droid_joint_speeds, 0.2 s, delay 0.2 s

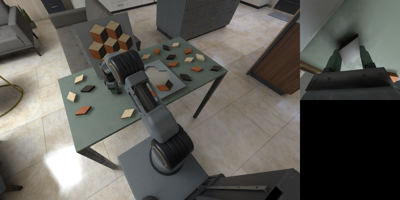R joints -3 51 80 0 49 -57, 603 33 866, 1 0 -100, -87 49 -1, 51. Torso joints 513. Base. Camera 1 128 1530, 48 -31 -82, -54 -84 0

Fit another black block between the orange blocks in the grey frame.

[0.00, -0.13, 0.02, 0.00, 0.12, 0.04, 0.49, 0.000, 0.000, 0.000, 0.00]
